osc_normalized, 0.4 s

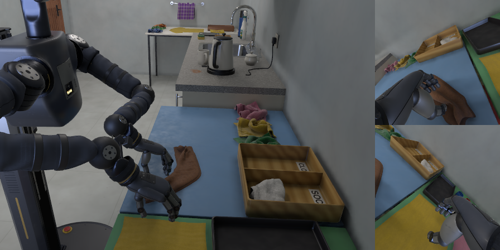R 443 -396 130, 5 1 -100, 100 7 5, 53, tips 15 13 124, 21 81 125, 4 82 125, -12 82 121, -27 84 109. L 428 -142 70, 14 -11 -98, -95 -31 -10, 42, tips 15 -18 124, 21 -75 125, 4 -75 125, -13 -76 121, -28 -78 109. Base. Camera 500 -1004 670, 2 90 -43, 100 -2 2

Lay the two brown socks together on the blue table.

[0.045, -0.030, 0.029, -0.002, -0.012, 0.178, -0.17, 0.000, -0.011, 0.000, 0.000, 0.000, 0.000, 0.000, 0.000, 0.000, 0.000, 0.000, 0.000, 0.000, 0.000, 0.000, -0.046, -0.078, -0.028, -0.005, -0.016, 0.088, 0.12, 0.000, 0.000, 0.000, 0.000, 0.000, 0.000, 0.000, 0.000, 0.000, 0.000, 0.000, 0.000, 0.000, 0.000, 0.000, 0.000, 0.000, 0.000]
